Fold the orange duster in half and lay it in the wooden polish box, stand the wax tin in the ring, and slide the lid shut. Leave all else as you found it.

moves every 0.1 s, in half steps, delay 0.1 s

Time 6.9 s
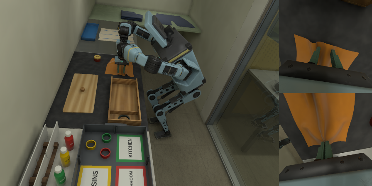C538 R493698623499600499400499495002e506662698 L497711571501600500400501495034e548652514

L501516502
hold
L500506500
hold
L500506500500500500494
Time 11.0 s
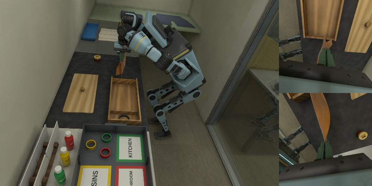C538 R500663586499600500400499508002e513640658 L497663534500600500400500507003e561638506

R507500460498504501500 L500500446500506500500
R504498480 L500498473
hold
hold
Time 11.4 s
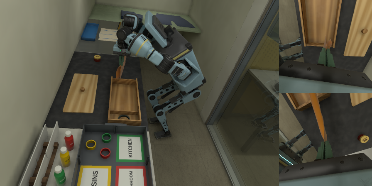C538 R502663578499600500401499511002e516639648 L497663524500600501401500511003e564640502

hold
L500500500
hold
hold
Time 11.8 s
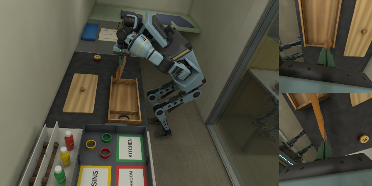C538 R502663578499600499401499511002e516639648 L497663524500600501401500510003e564640502

hold
hold
B500504503
B501511508
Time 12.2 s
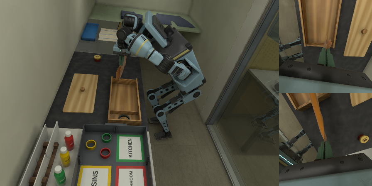C538 R502663578499600499401499511002e516639648 L497663524500600500401500510003e564640502

B501518513
B501524517
B501528520
B502531522
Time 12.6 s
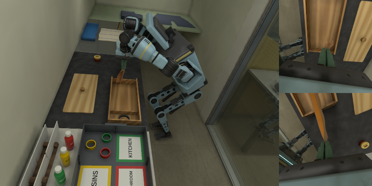C538 R505663565499600499400499506002e517639638 L503663510500600500400500506003e569640493

B502533524
B501534524
B501533523
B501530522
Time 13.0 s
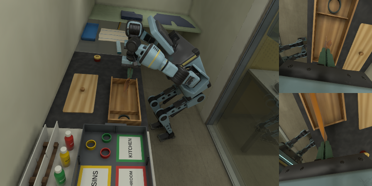C538 R513663542499600499400499499002e519639617 L514663488500600501400500499003e581640476

B501526519
B501521515
B501515511
B501508506
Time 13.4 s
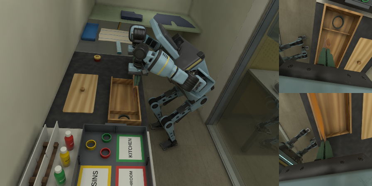C538 R520663526499600500400499494002e522639599 L524663472500600501400500494003e592640462

hold
hold
R499500502
hold
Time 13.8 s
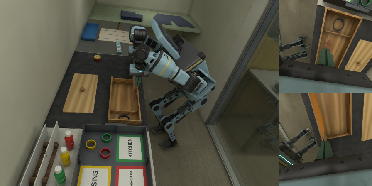C538 R520663525499600499400499494002e522639596 L524663471500600501400500493003e594640460

hold
hold
hold
hold
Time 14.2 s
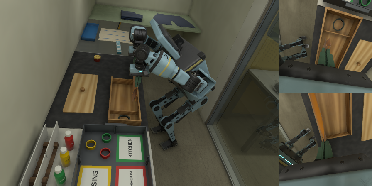C538 R520663525499600499400499494002e522639597 L525663470500600501400500493003e594640460

hold
hold
hold
hold
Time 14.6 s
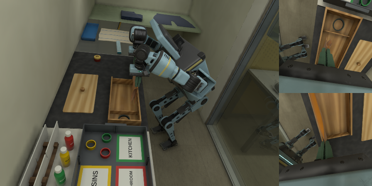C538 R520663525499600499400499494002e522639596 L525663470500600501400500493003e594640460

hold
hold
hold
hold
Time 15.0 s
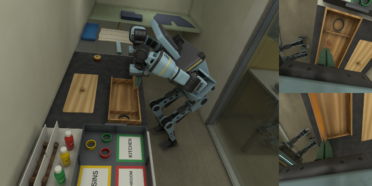C538 R520663525499600499400499494002e522639596 L525663470500600501400500493003e594640460

hold
hold
hold
R506516500 L506516500
R513534500 L513534500
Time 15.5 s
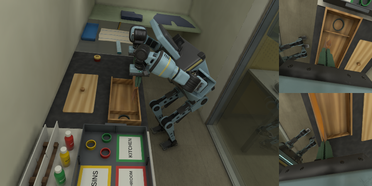C538 R520663525499600499400499494002e522639596 L525663470500600501400500493003e594640460

R517552501 L517552501
R518560503 L517560501500502500500
R501562502 L498562501
R479556498e483524507 L477556499
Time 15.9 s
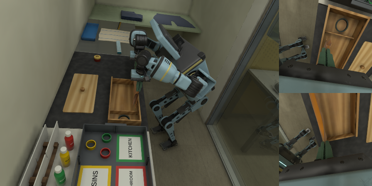C538 R523673525499600499400499494002e518644599 L528673470500600500400500494003e598645454

R458550498 L458550498
R449546497 L447546497
R444546496 L443546497
R442550495500502500500 L443550497
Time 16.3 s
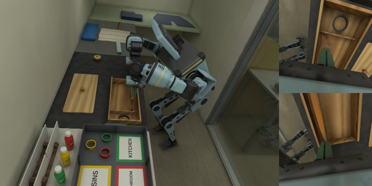C538 R516684524499600499400499493002e514650600 L520684470501600501400501494003e593650455

R443552497 L444552496
R445554498 L444554496
R447554497 L447554497e461524529
R449556497 L449554497e460520533
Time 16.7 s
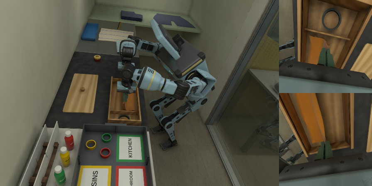C538 R504696524499600500400499494002e512657600 L508695469501600501400501494003e583655461

R455554497e496524493 L455552497e461524531
R463550497e497518490 L463550497
R472542496 L472542498
R479534498 L479532498
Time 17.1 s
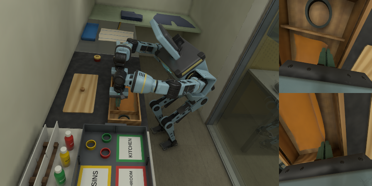C538 R494707523499600500400499494002e511663598 L498707469501600501400501494003e574660467

R487518500 L487516500
hold
hold
L500502500
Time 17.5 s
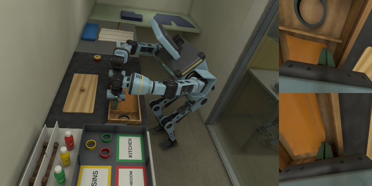C538 R491711523499600500400499494002e510665598 L495711469500600501400500494003e572663470

R500500500500500500513 L500502500500500500513
hold
hold
hold
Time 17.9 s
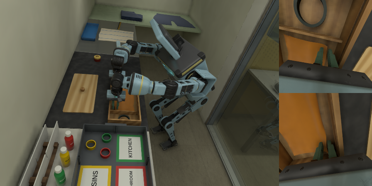C538 R491711523499600500400499494015e510665598 L495711469500600501400500494016e572663470

R500498500 L500498500
R496486499 L496486499
R494466500 L494468500
R496436499 L496440501
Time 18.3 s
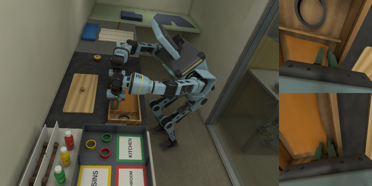C538 R490709523499600500400499494015e511665598 L495709468500600501400500494016e571663470

R499412504 L501416498
R492412523 L510408484
R479428546 L517414468
R461464570e482476558 L528440441
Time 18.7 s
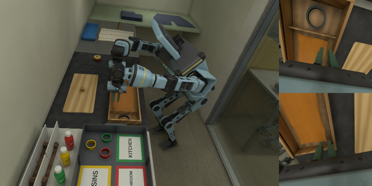C538 R489692526499600499400499494015e513657597 L496692466500600501400500494016e570656476

R452494588 L538466417
R448510597 L542482406
R450510597 L541482414
R450510597 L531486436
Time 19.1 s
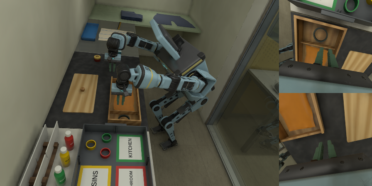C538 R478690545499600499400499494015e508656613 L504684449500600501400500494016e573653473

R448508597e488504579 L521492458
R448510597 L507498483
R448508597 L502500493
R449510595
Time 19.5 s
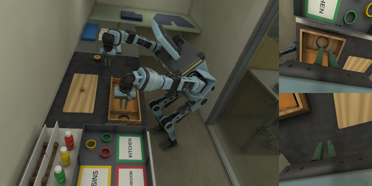C538 R467692566499600499400499494015e504658630 L507683442500600501400500494016e573653473

R448508595
R448510597e502506556
R448510597e506504553
R448508597e505504544
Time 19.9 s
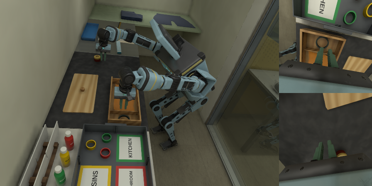C538 R456694587499600500400499494015e504661643 L507683441500600501400500494016e573653473

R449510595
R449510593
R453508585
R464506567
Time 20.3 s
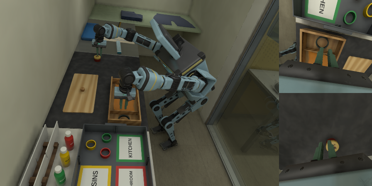C538 R445696607499600500400499494015e505662651 L507683441500600501400500494016e573653473

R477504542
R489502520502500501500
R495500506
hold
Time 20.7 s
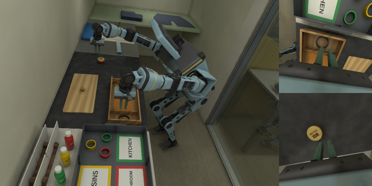C538 R441697615499600500400499494015e505663653 L507683441500600501400500494016e573653473

hold
R512504490500502500540
R525512480500502500540
R540520467498502501540e509506529
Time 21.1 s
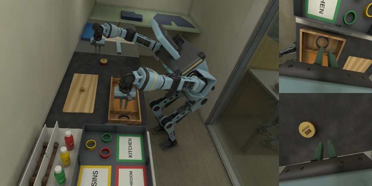C538 R442698614499600501400499495022e505663654 L507683441500600501400500494016e573653473

R550528460498500501540
R545538463500500500536
R532544474
R517542487
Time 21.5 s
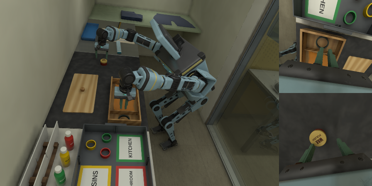C538 R451705606498600500400498495079e506666659 L507683441500600501400500494016e573653473

R506542494
R498544494
hold
hold
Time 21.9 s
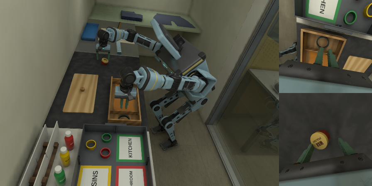C538 R454706606501600500400501494081e506667660 L508683442500600501400500494016e573653473

hold
R486528496500504508500
R486516496
R488506495
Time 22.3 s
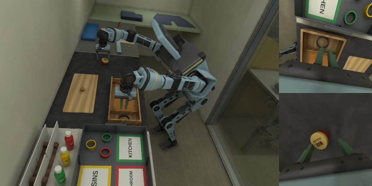C538 R454706606503600500400503494080e506668659 L508683442500600501400500494016e573653473

R492498494
R494492495
R496486499
hold
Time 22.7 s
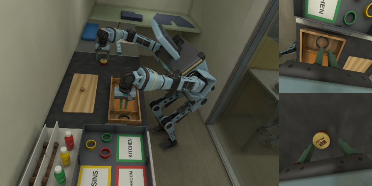C538 R453704605500600500400500495080e506667659 L507683441500600501400500494016e573653473

R498494501
hold
hold
R512502490
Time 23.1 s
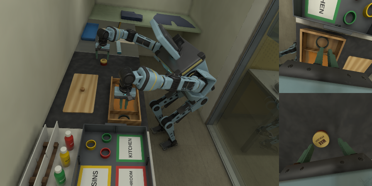C538 R453703605499600500400499496080e506666659 L507683441500600501400500494016e573653473

R523506480e499498504
R518518484e500500506
R507530496
R501536502
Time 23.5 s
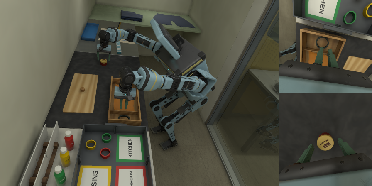C538 R456706602498600500400498496080e507666660 L507683441500600501400500494016e573653473

R500528500
R500516500
hold
hold
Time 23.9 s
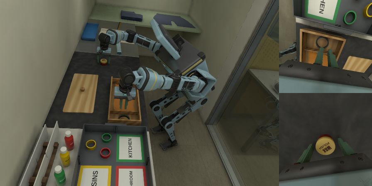C538 R456711602499600500400499496080e506669661 L507683441500600501400500494016e573653473

hold
R500500500500502500460
R500500500500502500460
R500500500500500500460
R500500500500500500460
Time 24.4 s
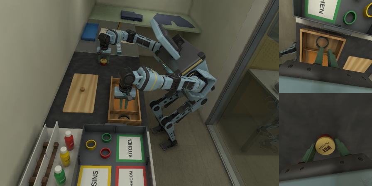C538 R456711602499600500400499497057e506669661 L507683441500600501400500494016e573653473

R499500498500500500490
R499500498500500500490
R500500500500500500490
hold
R500492500
R500474500
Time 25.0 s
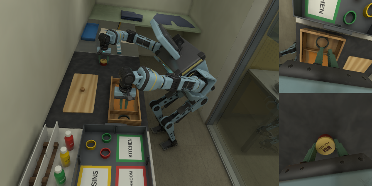C538 R456711602499600500400499497055e506669661 L507683441500600501400500494016e573653473

R500446500
R500416500
R519414507e508462500
R551432522e518470532
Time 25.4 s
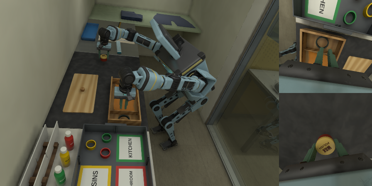C538 R456697602499600500400499497055e507665659 L507683441500600501400500494016e573653473

R564462531e525486553
R554484527
R534496515
R514500506
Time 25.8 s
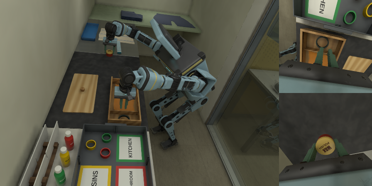C538 R468690608498600500400498497055e511661667 L507683442500600501400500494016e573653473

hold
hold
hold
B502503501
B505507502
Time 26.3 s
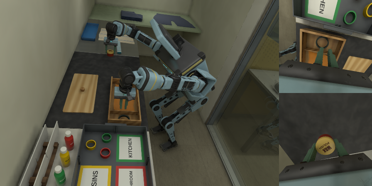C538 R469690608499600500400499497055e511661668 L507683441500600501400500494016e573653473

B508513504
B511519506
B514524508
B517528509
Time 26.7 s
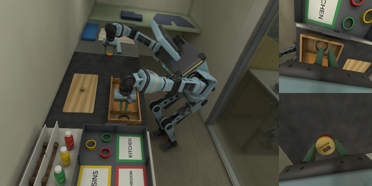C538 R467690601499600500400499495055e510661661 L508683434500600501400500493016e574653466

B520531510
B521533511
B522535511
B522536512
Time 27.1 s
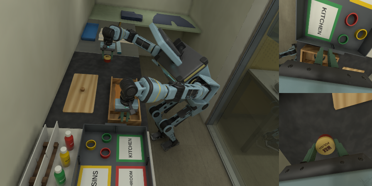C538 R465690580499600500400499492055e506661642 L511683415500600501400500490016e575653449

B523537512
B523537512
B521535511
B520532510
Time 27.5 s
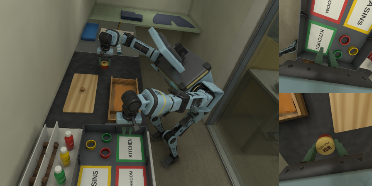C538 R463690556499600500401499489055e501661619 L515683392500600501401500486016e578653429

B518529509
B516526508
B513521507
B510517506
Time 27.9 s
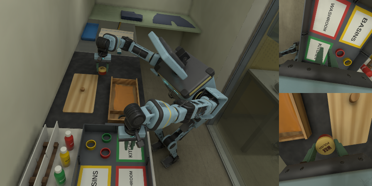C538 R463690536499600500401499486055e499661600 L519683374500600501401500484016e581653412

B507511504
B504506502
hold
hold
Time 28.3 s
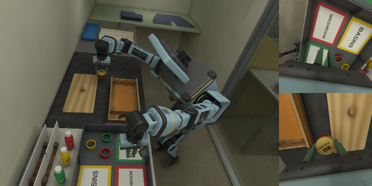C538 R462690527499600500401499485055e498661592 L521683366500600501402500482016e582653405

hold
hold
hold
R507500488
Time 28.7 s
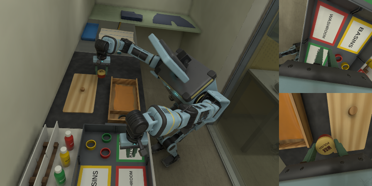C538 R462690528499600500401499485055e498661592 L520683367500600501402500482016e582653406

R516500470
R531500445
R544498424
R551498413e491482442
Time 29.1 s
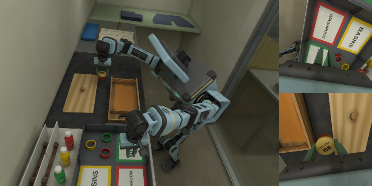C538 R466690521499600500401499485055e497661589 L520683367500600501402500482016e582653405

R552500409
R552500409
R552500409
R552500409e501486427
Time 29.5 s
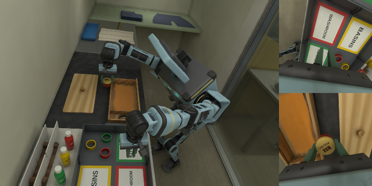C538 R477690502499600500401499485055e495658575 L521683367500600501402500482016e582653405

R551500407e505484421
R551498407e509488420
R552500409e514488414
R552500409
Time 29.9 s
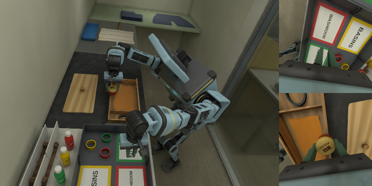C538 R488690482499600500401499485055e496655557 L521683367500600501402500482016e582653405

R552498409
R553498406
R551500407e538492411
R550506411e541494416
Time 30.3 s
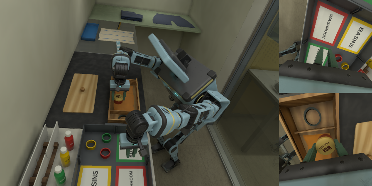C538 R500690462499600500401499485055e501654538 L520683367500600501402500482016e582653405

R548514416e543502420
R534538441498502501500e524516449
R518558469
R505554490
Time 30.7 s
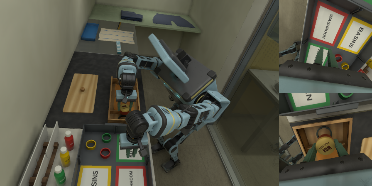C538 R510694445498600500401498486055e509654522 L521683366500600501402500482016e582653405

R501542498
R500520500
hold
hold
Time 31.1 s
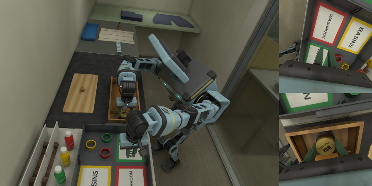C538 R510703444498600499401498486055e508659521 L520683367500600501402500482016e582653405

hold
hold
R498504501
R498510501
R499516502
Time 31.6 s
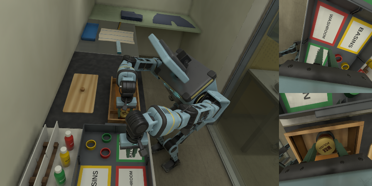C538 R510704444498600499401498486055e507659521 L521683367500600501402500482016e582653405

R501520502
R500520500
R500518500
R500510500
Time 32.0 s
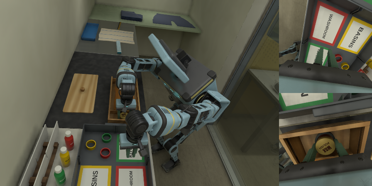C538 R510708444498600499401498486055e507661522 L520683367500600501402500482016e582653405

hold
hold
R500502500500500500517
hold
hold
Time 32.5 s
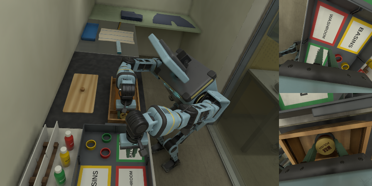C538 R510709444498600499401498486061e506662522 L521683367500600501402500482016e582653405

hold
R500490500
R500474500
R500448500e511468497
